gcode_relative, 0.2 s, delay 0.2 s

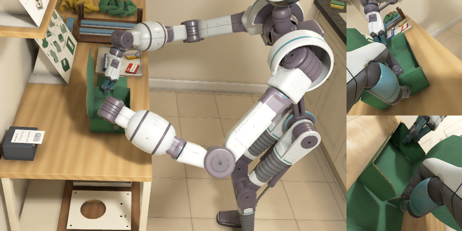R 799 -120 51, 34 0 -94, 9 100 3, 0, tips 17 50 152, 25 65 155, 9 56 79. L 739 129 51, 0 -19 -98, -3 98 -19, 3, tips 22 -47 152, 23 -86 154, 9 -54 85. Base. Camera 722 1582 1246, -12 -78 -61, -99 7 11

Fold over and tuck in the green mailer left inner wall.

T2 G91 G1 X0.3 Y-1.6 Z-1.0 A4.6 B-0.2 C-0.4 S0.0
T2 M100 (thumb) 0.0 2.1 0.6
T2 M100 (index) -0.4 -1.5 0.8
T2 M100 (middle) 0.0 0.1 -3.1
